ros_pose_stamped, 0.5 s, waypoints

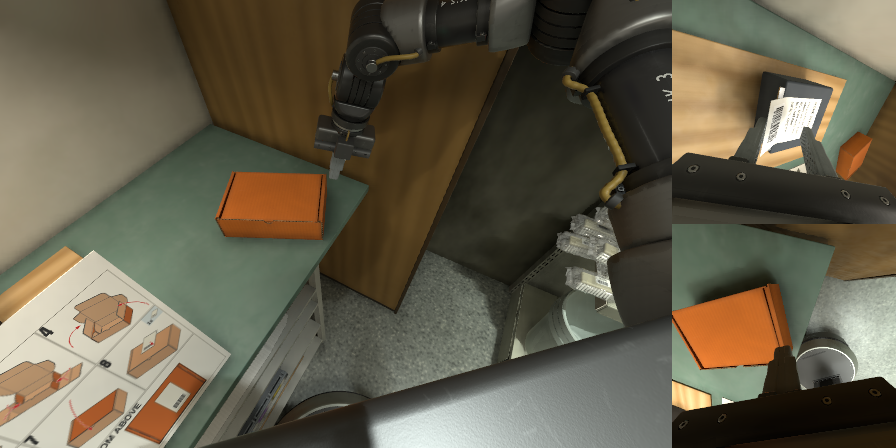R 591 -126 943, 6 20 -98, -26 -94 -21, 0. L 384 673 893, 42 -38 -82, 60 -56 57, 45. Base. Camera 123 -17 1389, 59 -14 -80, -23 -97 0
right_pose: {position: {x: 0.5909, y: -0.1257, z: 0.9435}, orientation: {x: -0.985, y: 0.135, z: -0.016, w: 0.104}}
right_gripper: {position: 0.0000}
left_pose: {position: {x: 0.3841, y: 0.6734, z: 0.8926}, orientation: {x: 0.874, y: 0.384, z: 0.121, w: 0.273}}
left_gripper: {position: 0.0450}
base: {forward: 0.0000, left: 0.0000, turn_left: 0.000}

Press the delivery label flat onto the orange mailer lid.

left_pose: {position: {x: 0.3796, y: 0.6784, z: 0.8952}, orientation: {x: 0.874, y: 0.384, z: 0.121, w: 0.274}}
left_gripper: {position: 0.0000}
